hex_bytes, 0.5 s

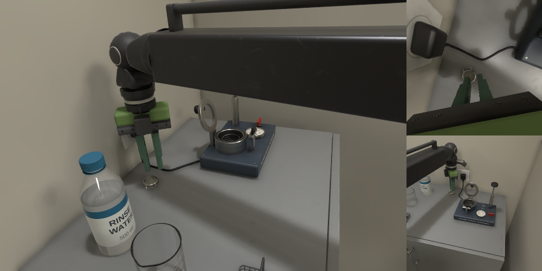R -147 335 512, 0 100 0, 99 0 16, 18. Camera 1239, -4 47 88, 100 9 0

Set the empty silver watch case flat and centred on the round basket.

8067FD8BE8008017E3D61
